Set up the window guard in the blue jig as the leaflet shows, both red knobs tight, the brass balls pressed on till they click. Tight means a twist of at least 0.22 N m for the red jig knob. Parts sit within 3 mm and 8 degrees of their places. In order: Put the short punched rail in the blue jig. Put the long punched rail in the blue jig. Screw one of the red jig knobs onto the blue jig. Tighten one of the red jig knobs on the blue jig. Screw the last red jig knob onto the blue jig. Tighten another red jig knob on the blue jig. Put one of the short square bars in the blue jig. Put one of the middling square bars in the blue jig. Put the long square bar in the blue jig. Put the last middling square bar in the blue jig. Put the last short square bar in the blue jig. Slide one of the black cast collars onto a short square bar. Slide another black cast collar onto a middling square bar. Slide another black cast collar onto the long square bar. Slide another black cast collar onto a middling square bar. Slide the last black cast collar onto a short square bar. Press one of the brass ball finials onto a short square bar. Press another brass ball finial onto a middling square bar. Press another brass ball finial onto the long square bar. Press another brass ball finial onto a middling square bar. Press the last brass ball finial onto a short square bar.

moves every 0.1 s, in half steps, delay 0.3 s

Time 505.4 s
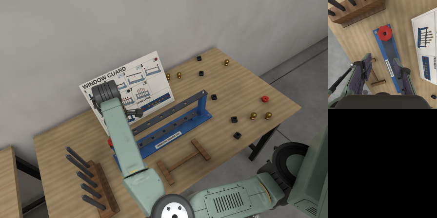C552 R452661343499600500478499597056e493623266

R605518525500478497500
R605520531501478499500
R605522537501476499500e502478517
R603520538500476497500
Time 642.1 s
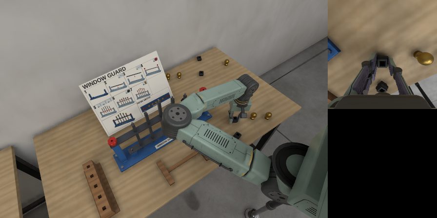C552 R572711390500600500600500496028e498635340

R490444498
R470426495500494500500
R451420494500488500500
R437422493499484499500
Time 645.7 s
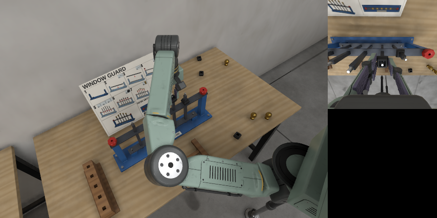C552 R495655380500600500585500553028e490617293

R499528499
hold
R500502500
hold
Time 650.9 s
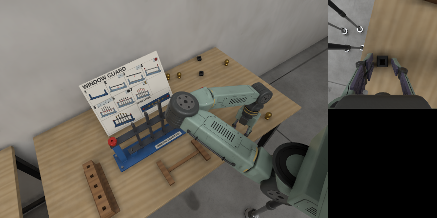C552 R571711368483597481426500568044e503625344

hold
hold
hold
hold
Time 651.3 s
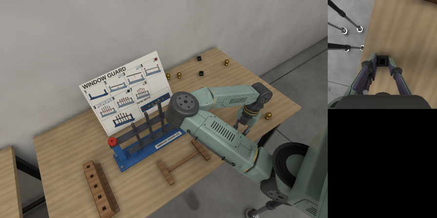C552 R571711368483597481426500568028e503625344

R497472500
R490444501500502500500
R467428500500518500500
R443424501500534500500
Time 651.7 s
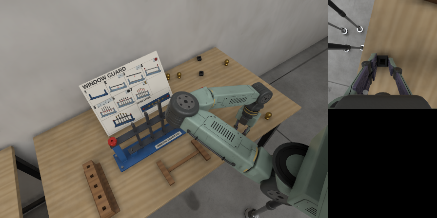C552 R571710368483597481426500568028e503625344

R428426502499542501500
R423428503499546501500
R421432503499548501500
R418430503499550501500e473504418
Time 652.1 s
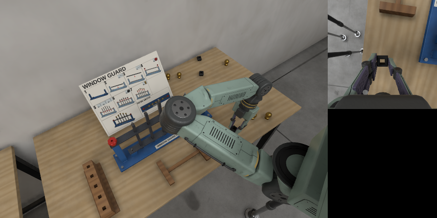C552 R560692368479597486442500582028e498617329

R421432503499548501500
R419432504500548503500
R421432503500546503500
R419430504499548501500e497486421
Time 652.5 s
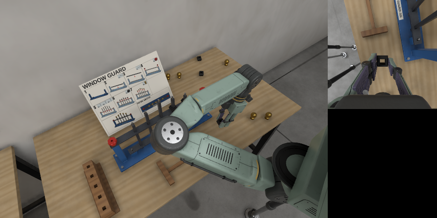C552 R546679369476597493471500596028e493616316

R419432504499548501500e500486424
R421432503500548503500e506486429
R421434503501548501500e508488435
R421434503501548501500e503502448
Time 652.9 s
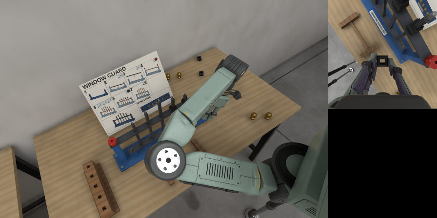C552 R528664369475597501506500600028e490617298

R421436503500548500500e506500456
R418436503499548501500e510490461
R415436502500548503500e505498473
R416438504501548501500e499506487
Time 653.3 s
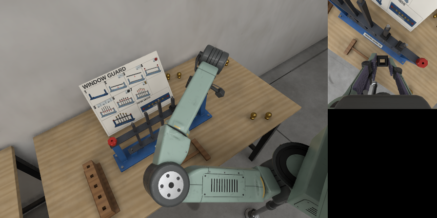C552 R509648370478597512544499590028e492616283

R419444504501546501500e506490489
R421450503500544503500e507486493
R441480501500534503500
R463510501500524503500
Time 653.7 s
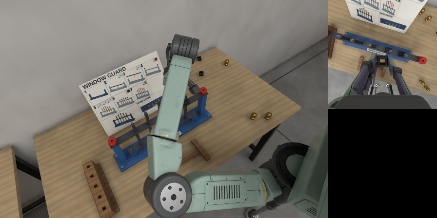C552 R491635371484597519573499568028e493615278

R483516502
hold
R501500501500500500500
hold
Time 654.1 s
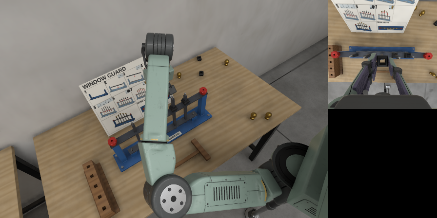C552 R482634371486597522584500554028e492617278

R501502499
R502508496500502500500
R502516496
R501524499
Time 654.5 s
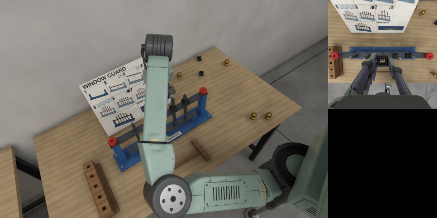C552 R482634371486597522584500554028e492617278

R503526500
R500526500
R500530500
R500558500
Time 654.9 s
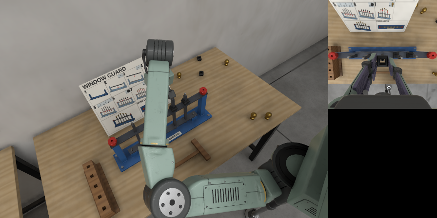C552 R482638371486597522585500553028e491619277

R500586500
R499598499501500499500
R500594500
R500564500
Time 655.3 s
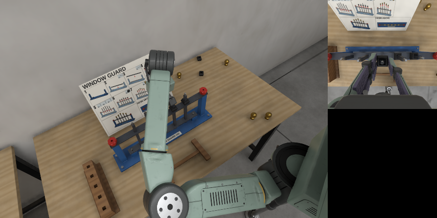C552 R482651371486597522585500553028e490627274

R501530499
R501510499
hold
hold
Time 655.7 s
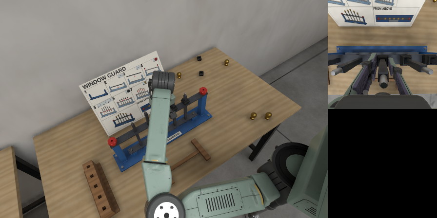C552 R482666371487597522585499553028e489635271

hold
R500500500500500500515
R500500500500500500514
hold
hold
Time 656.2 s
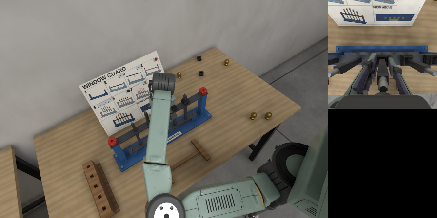C552 R482666371487597522585499553029e489635271

hold
hold
hold
hold
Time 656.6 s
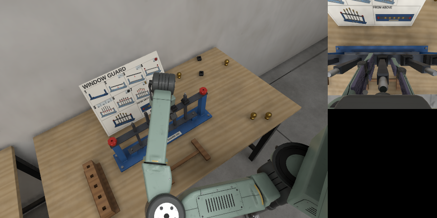C552 R482666371487597522585499553042e489635271

R509490483
R521478467
R527462456
R526450457
R517440474
R509432486e514448495
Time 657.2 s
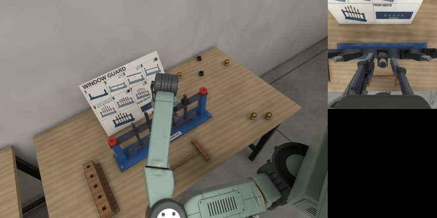C552 R485663366486597522585500553042e490634268

R517444474e525442477
R527456453e530460459
R530472450e523486460
R523484465e515496472
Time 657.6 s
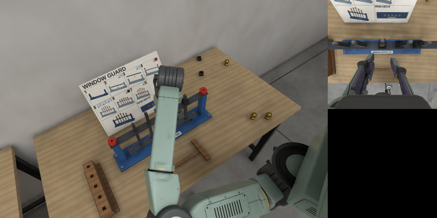C552 R489648359486597522585500553042e494624262

R512492483
R505498493
hold
hold
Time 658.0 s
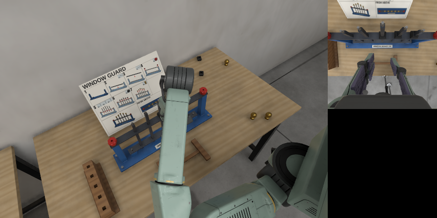C552 R494644351486596523585500553042e498622255

hold
B500497499
B501492497
B502487495
B502482493
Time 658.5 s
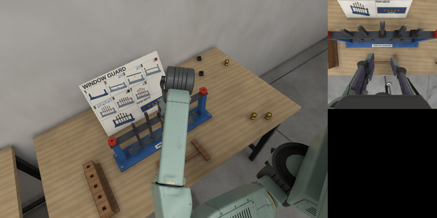C552 R494644351487597522585500553042e498622255

B502476492
B503471490
B503468488
B503465487
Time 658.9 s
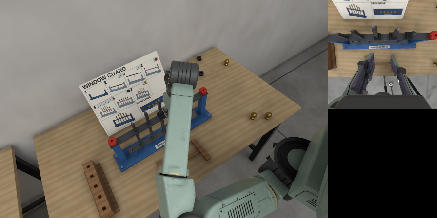C552 R499644358487597523586499551042e502622264

B504462487
B504460485
R500500503 B504459484
B504458485
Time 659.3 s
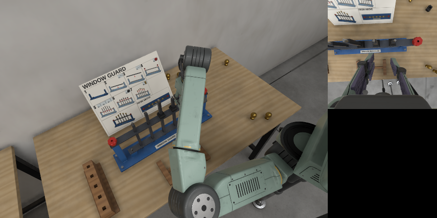C552 R509644373488597523587499549042e508622276

B504458485
B504459485
B504460485
B504461486
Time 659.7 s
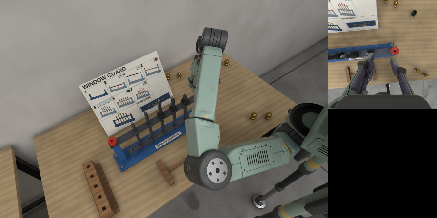C552 R526644395489597523590500544042e522622302

B503465487
B503469489
B503473490
B502477492
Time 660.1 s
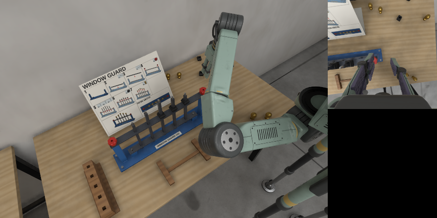C552 R539644412490597524591500541042e530622316

B501482494
B501487495
B501493497
hold
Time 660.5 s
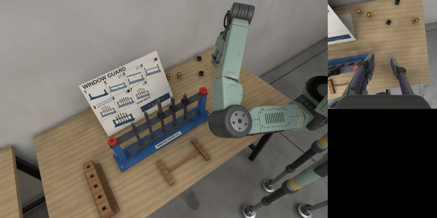C552 R551644425490597524593500538042e538622329

hold
hold
hold
hold
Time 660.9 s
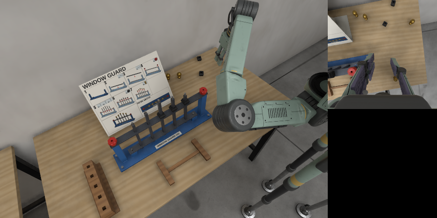C552 R554644428491597524593500537042e541622333

R496514525500490500508
R492530553500478500500
R491544579500470500500
R490550589500464500500
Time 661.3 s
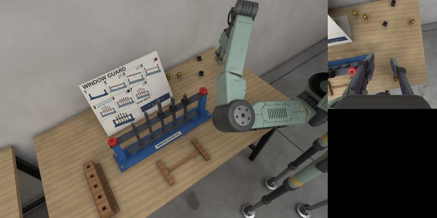C552 R554645430490597524592499540043e541622334

R489552592501462501500
R488554596501460501500
R488554596501460501500
R488552593501462501500
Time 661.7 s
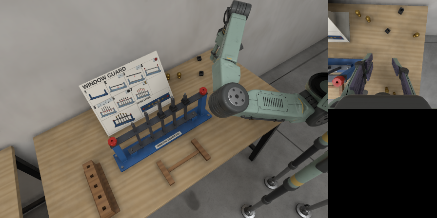C552 R552654445486597521581499558050e539619346

R489554594501462501500
R489552594501462501500
R489552594501462501500
R489554594501462501500
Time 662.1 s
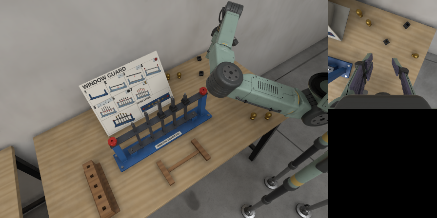C552 R549667468480597514558500581050e540617372

R488554593501462501500
R489554594501462501500
R489552592503462503500
R491554593503462503500
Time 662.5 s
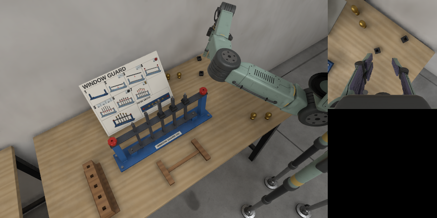C552 R547677486477597508536501593050e543621389

R489556594501462501500
R490556586501464501500
R493550561503472503500
R497544538503480503500
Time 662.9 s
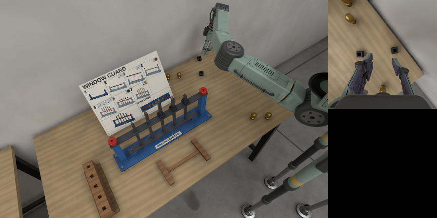C552 R544690509475597500505501600050e558632418

R496526520
hold
hold
hold
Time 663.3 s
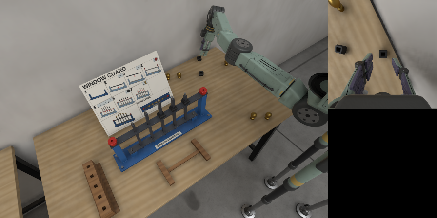C552 R543699518475597496489501599050e569638430

R500502500
hold
hold
R500502500
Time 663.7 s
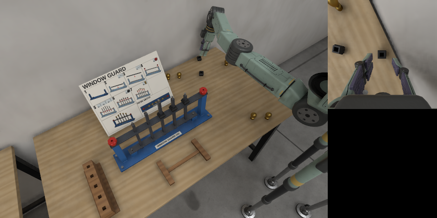C552 R543699518474597497490500599050e570639430

hold
hold
hold
R492528497
R483554494
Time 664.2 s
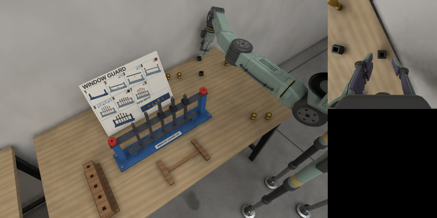C552 R543700518474597497490500599050e569639430

R483556497
R490538498
R496520498
hold
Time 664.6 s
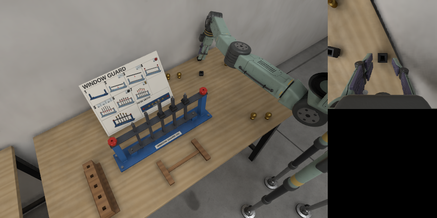C552 R541707517474597497489500599050e568642430

hold
R500500500501500499460
R500500500501500499460
R500500500500500500460
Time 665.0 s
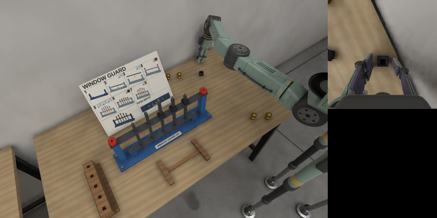C552 R540711517474597497490500599050e568645430

R500500500500500500460
R500500500500500500465
hold
hold
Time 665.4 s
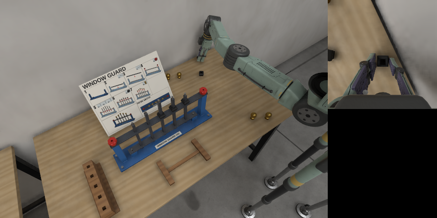C552 R540711517474597498490500599031e568645429

hold
hold
hold
hold
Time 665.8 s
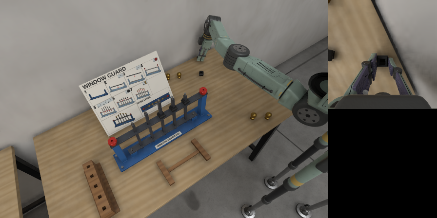C552 R540711517474597498490500599028e568645429

hold
R499498501
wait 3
R499472496
R493444487500496500500
R480432467500472500500
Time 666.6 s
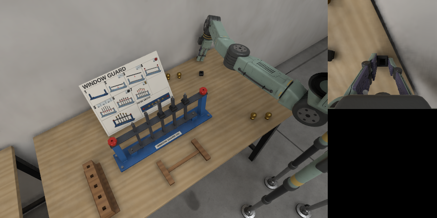C552 R540711517475597498490500599028e568645430

R471444448499446499500
R463454436499434499500
R462460432499430499500
R459460429497428500500
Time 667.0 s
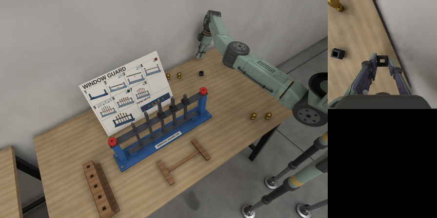C552 R538701514475597496481499598028e565640427

R460460428497428500500
R460460428500428500500
R462462429500430500500
R460462431499428499500
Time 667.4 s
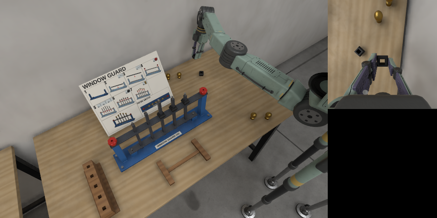C552 R530692500481597484435500576028e560635421

R460462431499428499500
R460462431499430499500
R459460429499428501500
R460460431499428501500
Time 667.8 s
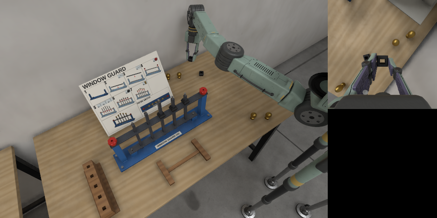C552 R521683484492597476405500533028e554631413

R463460431499430499500
R462462432499430499500
R462462432499430499500
R460460431500430500500
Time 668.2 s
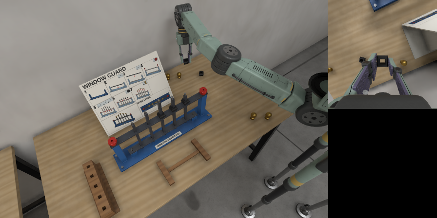C552 R513675470505597475402500480028e549627404

R460460431500430500500
R459462432500430500500
R460462433499430499500
R462460432499428499500
